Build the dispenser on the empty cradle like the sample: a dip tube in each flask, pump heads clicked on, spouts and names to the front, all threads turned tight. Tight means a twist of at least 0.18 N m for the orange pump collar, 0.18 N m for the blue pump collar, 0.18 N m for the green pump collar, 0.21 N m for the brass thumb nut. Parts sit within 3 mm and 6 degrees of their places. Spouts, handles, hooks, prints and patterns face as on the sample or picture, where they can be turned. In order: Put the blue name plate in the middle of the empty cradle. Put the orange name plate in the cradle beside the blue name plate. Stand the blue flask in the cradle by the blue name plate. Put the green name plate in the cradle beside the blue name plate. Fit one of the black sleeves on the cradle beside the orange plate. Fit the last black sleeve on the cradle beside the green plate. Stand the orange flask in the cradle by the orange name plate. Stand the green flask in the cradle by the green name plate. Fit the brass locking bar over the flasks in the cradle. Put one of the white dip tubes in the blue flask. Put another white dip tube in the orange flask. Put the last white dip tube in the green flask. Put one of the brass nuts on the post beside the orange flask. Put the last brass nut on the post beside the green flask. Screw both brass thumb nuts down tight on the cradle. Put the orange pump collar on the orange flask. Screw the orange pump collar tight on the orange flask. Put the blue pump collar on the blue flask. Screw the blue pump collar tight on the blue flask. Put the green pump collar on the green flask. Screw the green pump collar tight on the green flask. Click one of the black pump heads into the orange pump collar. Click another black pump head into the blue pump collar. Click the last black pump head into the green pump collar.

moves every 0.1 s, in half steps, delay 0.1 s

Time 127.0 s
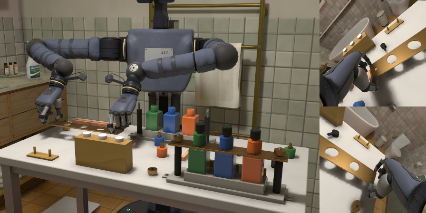C514 R400594570500600499460499409026t516518607i516576608m506545563r490543556l478542551e362534659 L465594542500600500540500592027t516481607i516424608m506455563r490457556l478458551e554532560

R566458466e511472416 L567458465
R568462470e514472419 L569460469
R571464473e520470418 L574464473
R576466477e526468418 L576468477
R578468484e530470422 L579470482
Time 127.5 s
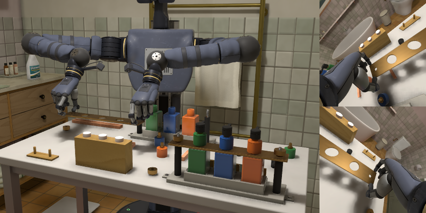C514 R419584561500600499460499408026t516518607i516575608m506545563r490543556l478542551e365526637 L484584533500600500540500592027t516481607i516424608m506455563r490457556l478458551e573526562

R578470489e536470424 L580470488
R581472496e543470424 L582472494
R581474502e549470427 L582474500
R582478507e550472432 L582478507
R581478512e555472436 L581478512
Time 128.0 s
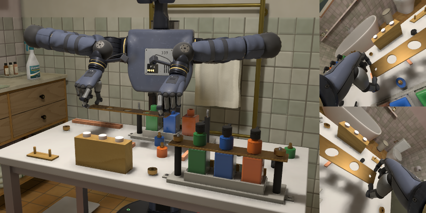C514 R441576559499600499460499409026t516518607i516575608m506545563r490543556l478542551e376518616 L506577531500600500540500592027t516481607i516424608m506455563r490457556l478458551e594523570

R580480519e558474439 L581480517
R581482524e561476441 L581482524
R578486530e565478445 L580484529
R577488532e570480449 L577488532
R575492535e572480453 L575490535
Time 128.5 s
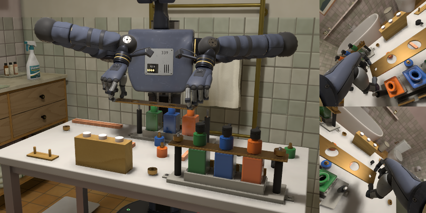C514 R463572565499600499460499409026t516518607i516575608m506545563r490543556l478542551e392511599 L528572537500600500540500592027t516481607i516424608m506455563r490457556l478458551e613523584

R571496537 L571494537
R553502530 L551502529
R532506521 L532506518
R511506509 L514504509
R500502503
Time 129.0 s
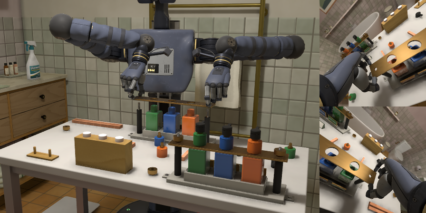C514 R478572573499600499460499409026t516518607i516575608m506545563r490543556l478542551e409508589 L542572544499600500540500592027t516481607i516424608m506455563r490457556l478458551e626527599

hold
hold
R500504500 L502504501
R499508502 L499508502
R497510500 L499512502
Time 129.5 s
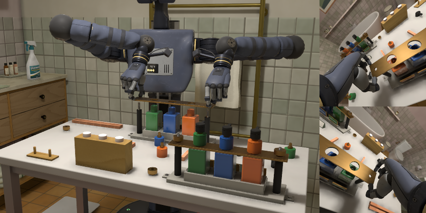C514 R477573573500600500460500409026t516518607i516575608m506545563r490543556l478542551e409509589 L542573544500600500540500592027t516481607i516424608m506455563r490457556l478458551e626527600

R497510500 L499512502
R499510502 L499512502
R500508503 L500510500
L500506500
R500502500
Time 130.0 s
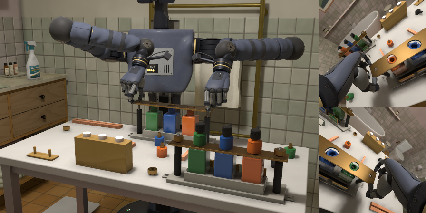C514 R477576573500600500460500408026t516518607i516575608m506545563r490543556l478542551e409510588 L542577544500600500540500592027t516481607i516424608m506455563r490457556l478458551e626528600

R499500502
hold
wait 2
R500506500 L502504501
R500512500 L502512501
R499518502 L500518500
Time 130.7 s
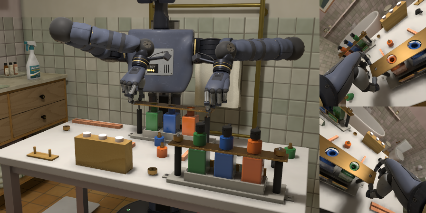C514 R477577573500600500460499408026t516518607i516575608m506545563r490543556l478542551e410511588 L542577544500600500540500592027t516481607i516424608m506455563r490457556l478458551e626528600

R499518502 L500520500
R499516502 L500516500
R499514502 L500512503
L502510501
R500502500
